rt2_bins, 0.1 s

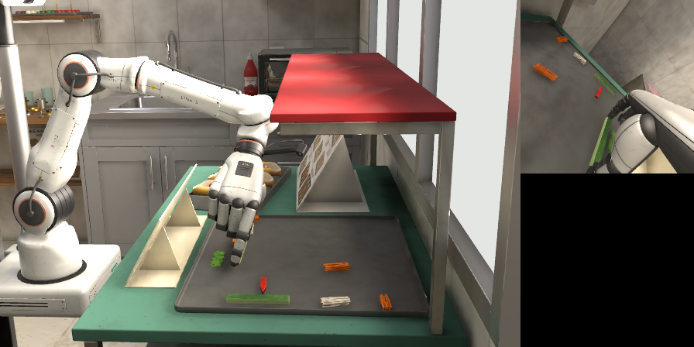R 572 -183 38, -18 1 -98, -5 -100 0, 77, tips 21 -2 177, 21 131 179, 9 62 93, -14 58 83, -30 58 75. Base. Camera 720 -1406 540, -8 96 -27, 100 8 -2

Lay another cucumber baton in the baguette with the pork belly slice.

0 127 140 133 128 128 136 138 128 128 128 128 128 128 128 128 128 128 128 128 128 128 128 128 128 128
